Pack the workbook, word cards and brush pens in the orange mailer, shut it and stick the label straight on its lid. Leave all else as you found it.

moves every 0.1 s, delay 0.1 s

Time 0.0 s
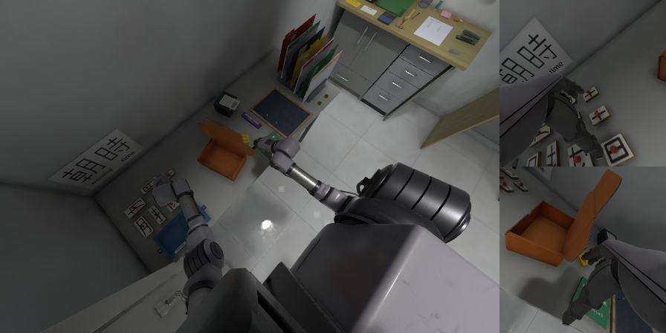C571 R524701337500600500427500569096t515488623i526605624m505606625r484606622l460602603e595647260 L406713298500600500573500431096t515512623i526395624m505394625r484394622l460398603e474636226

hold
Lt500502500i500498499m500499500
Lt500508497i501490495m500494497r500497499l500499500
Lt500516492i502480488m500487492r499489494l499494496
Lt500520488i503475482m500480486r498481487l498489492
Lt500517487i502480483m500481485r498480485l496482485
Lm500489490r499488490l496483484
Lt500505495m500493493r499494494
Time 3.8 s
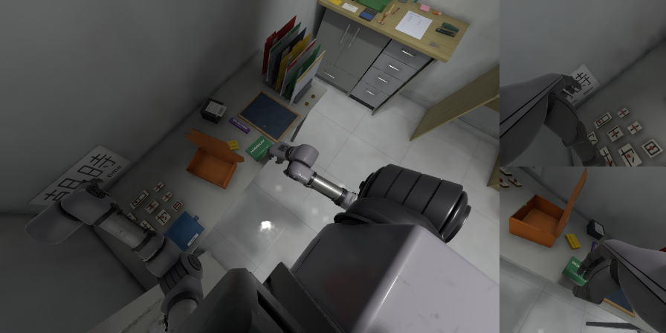C571 R537691325500600500427500569020t515529624i522565625m505564625r488565622l468566610e614638254 L382648273500600500573500431096t515524617i527383617m505382618r483382614l458387595e459636217

B502438432
B501434426
B501429422
B501428421
B501429421
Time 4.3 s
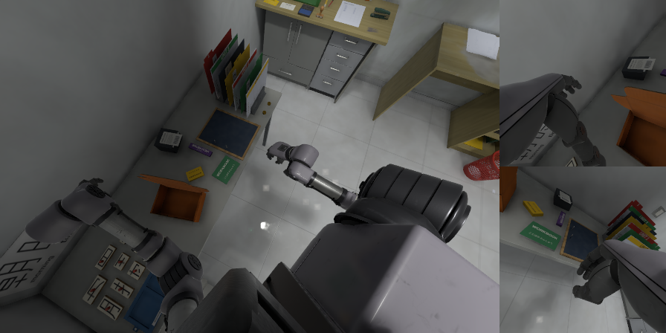C571 R537691325500600500427500569020t515529624i522565625m505564625r488565622l468566610e614638253 L382648273500600500573500431096t515524617i527383617m505382618r483382614l458387595e459636217

B501429421
B501432425
B502435429
B502443436
B502450444
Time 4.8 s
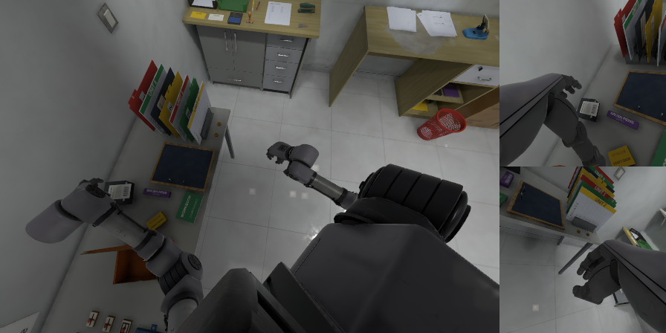C571 R537691325500600500427500569020t515529624i522565625m505564625r488565622l468566610e614638253 L383648273500600500573500431096t515524617i527383617m505382618r483382614l458387595e459636217

B501457452
B502466463
B502477474
B501487485
R499500499
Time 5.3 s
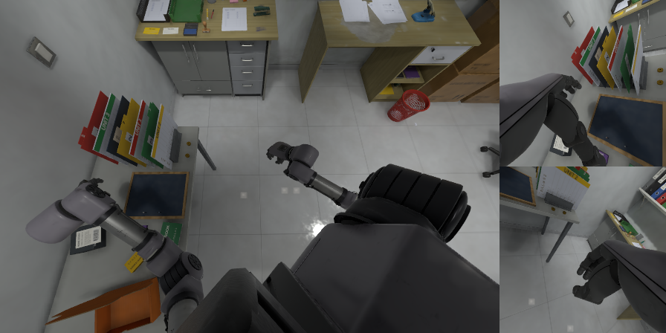C571 R537691325500600500427500569020t515529624i522565625m505564625r488565622l468566610e615638253 L383648273500600500573500431096t515524617i527383617m505382618r483382614l458387595e459636217

hold
hold
hold
hold
hold
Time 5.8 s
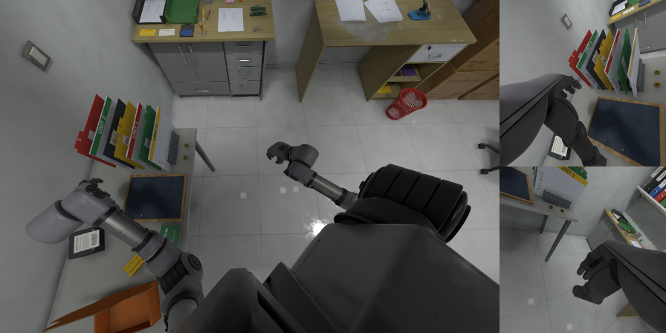C571 R537691325500600500427500569020t515529624i522565625m505564625r488565622l468566610e614638253 L383648273500600500573500431096t515524617i527383617m505382618r483382614l458387595e459636217

hold
R500502500 L500502500
R500508500e500508500 L500508500e500508500
R500517500e500517500 L500517500e500517500
R500523500e500523500 L500523500e500523500
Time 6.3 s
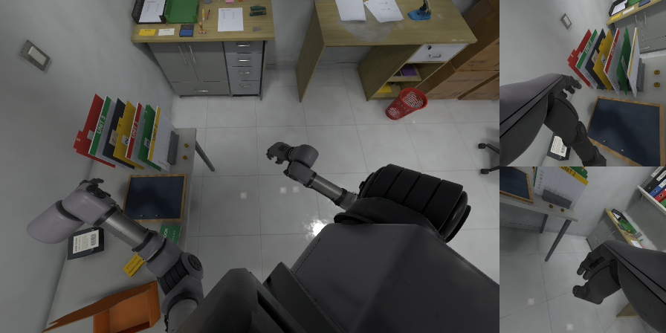C571 R537692325500600500427500569020t515529624i522565625m505564625r488565622l468566610e614637253 L382649273500600500573500431096t515524617i527383617m505382618r483382614l458387595e459635217

R500523500e500523500 L500523500e500523500
R500519500e501521501 L500519500e499521501
R500512500e501515501 L500513500e499515501
hold
hold
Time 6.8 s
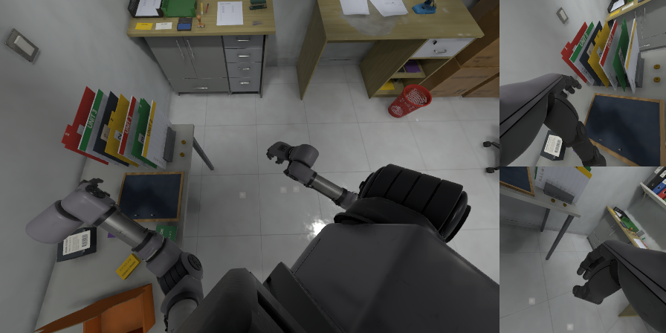C571 R537691325500600500427500569020t515529624i522565625m505564625r488565622l468566610e614638253 L382648273500600500573500431096t515524617i527383617m505382618r483382614l458387595e459636217

hold
hold
hold
L505517488500494501500
L510534476500488501500
L514545469500486501500
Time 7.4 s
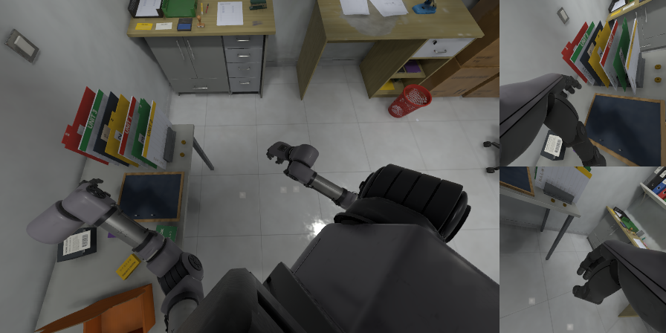C571 R537691325500600500427500569020t515529624i522565625m505564625r488565622l468566610e614638253 L383652270499600500576501435096t515524617i527383617m505382618r483382614l458387595e464640213

L512543470501486501500
L512543470501485501500
L514543469500485502500
L515542469500486502500
L514542469500486501500
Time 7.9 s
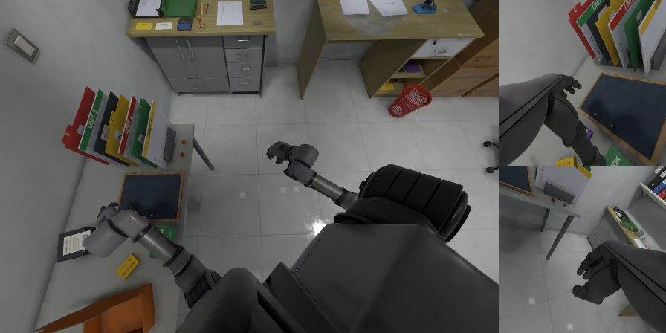C571 R537691325500600500427500569020t515529624i522565625m505564625r488565622l468566610e614638254 L389672256497600501589503455096t515524617i527383617m505382618r483382614l458387595e476648202

L513540470500486501500
L514542469500486502500
L515541470501487502500
L514541470501487501500
L512541473501489501500
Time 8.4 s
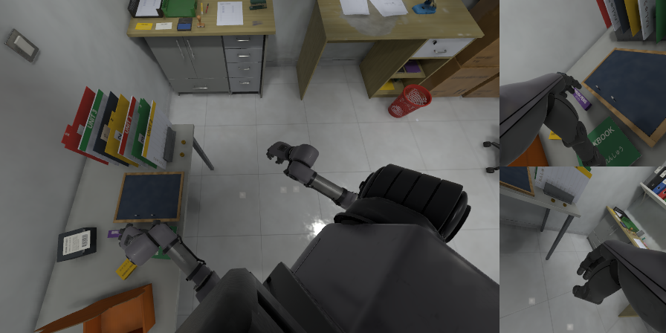C571 R537691325500600500427500569020t515529624i522565625m505564625r488565622l468566610e614638254 L397693240494600501597506478096t515524617i527383617m505382618r483382614l458387595e490652188

L510540479500492501500
L506532488500495501500
L502520497
L500510500
hold
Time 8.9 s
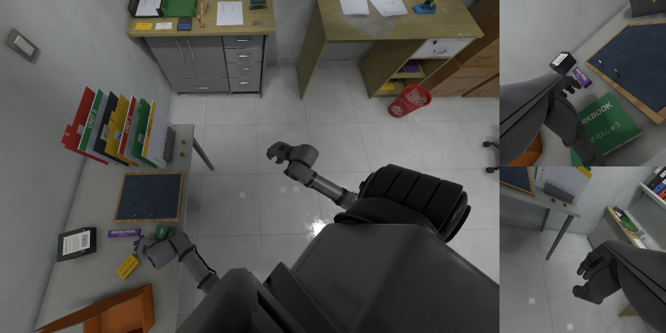C571 R537691325500600500427500569020t515529624i522565625m505564625r488565622l468566610e614638253 L401711231493600501599507491096t515524617i527383617m505382618r483382614l458387595e494652182

L500500500
hold
hold
hold
L499515501
L498529502
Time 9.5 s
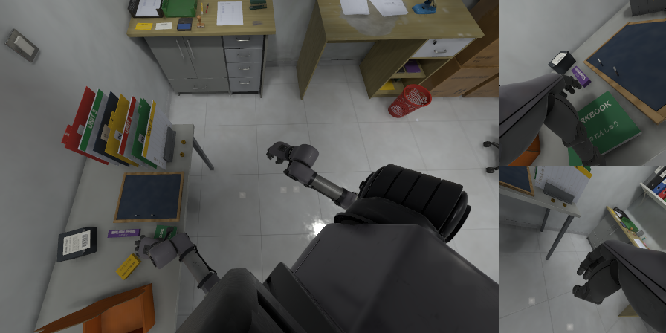C571 R537691325500600500427500569020t515529624i522565625m505564625r488565622l468566610e614638253 L400713232493600501599507491096t515524617i527383617m505382618r483382614l458387595e493652182

L497532502
L496523502
L497513500
hold
hold
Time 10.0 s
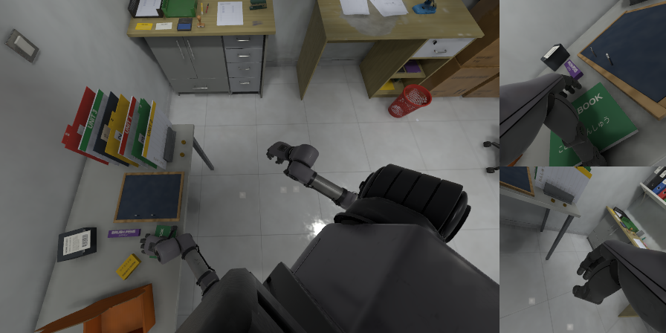C571 R537691325500600500427500569020t515529624i522565625m505564625r488565622l468566610e614638253 L399723232493600501599507491096t515525617i527383617m505382618r483382614l458387595e489652184

Lt500498500i500502501m500502501r500502501l500502501
Lt500494502i499505503m500505503r501505503l501505504
L500501500t500491504i499508505m500508505r501508505l502507505
Lt500489506i499510506m500510506r501510506l502509506
Lt500488506i499511505m500511504r501511504l502509506
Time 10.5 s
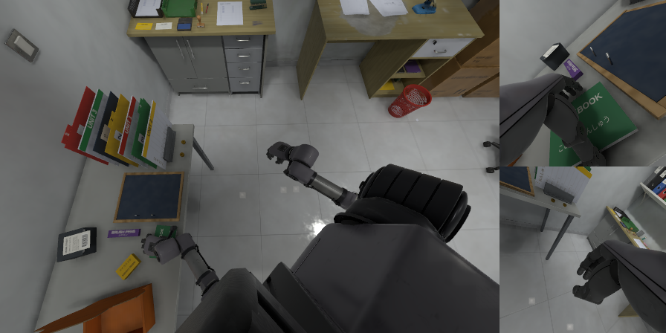C571 R537691325500600500427500569020t515529624i522565625m505564625r488565622l468566610e614638253 L399723232494600501599506491096t515524617i527389621m505388622r483388618l459393600e489652184

Lt500503499i499511503m500511502r501511502l502508505
Lt501505497i499510501m500511501r501510501l502507504
Li499509500m500510501r501510500l501506503
Lt500503498i500505500m500511501r500505500l501507503
Lt500498501m500502501r500504500l501504502
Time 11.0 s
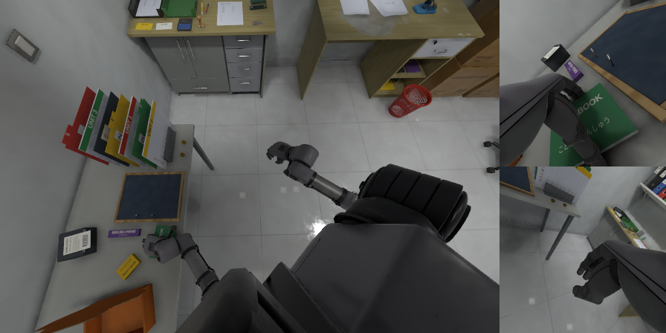C571 R537691325500600500427500569020t515529624i522565625m505564625r488565622l468566610e614638253 L398723233492600501599508491096t515528615i525406625m505401625r485406622l462407607e489652184

Lt500488506i500506501m500504501
Lt500478509i499512501m500506500
Lt500475509i499514501m500509500r500505500
Li499515501m500509500
Lt500476507i499517500r500506500l500501500
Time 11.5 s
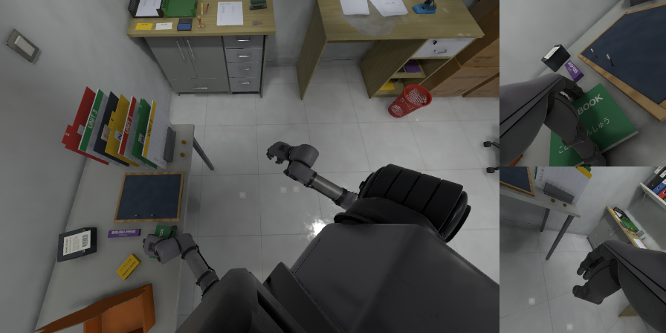C571 R537691325500600500427500569020t515529624i522565625m505564625r488565622l468566610e614638253 L399723233493600501599507491096t515523619i525406626m505405625r485406621l463410609e489652184

Lt501469507i498525499m500513500l501503501
L502502499r500507501l501505500
L502500499l501504500
L501496499
L501482499t500472505i498526498l500499498
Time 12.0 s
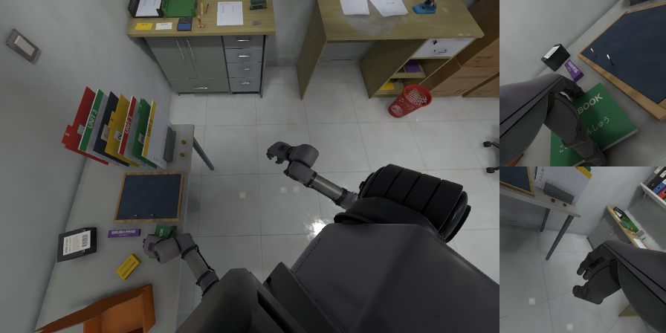C571 R537691325500600500427500569020t515529624i522565625m505564625r488565622l468566610e614638253 L399722232493600501599507491096t515521620i525406625m505405625r485405622l465420611e489652183

L502468498
L511461493500502500500t499474505i498527499m500514499r500507500
L523464485499505499500
L534472476499507498500
L541480470499508497500t497476504
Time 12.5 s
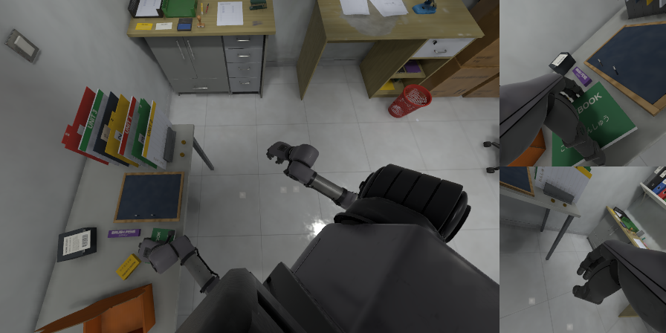C571 R537691325500600500427500569020t515529624i522565625m505564625r488565622l468566610e614638253 L405707228494600501599506486096t516519620i525404625m505404625r485404622l464417609e497652179

L542488466499509497500
L541492463499509498500
L537494459499510498500
L532495455498511497500t498477504r501508501
L522495451497511497500
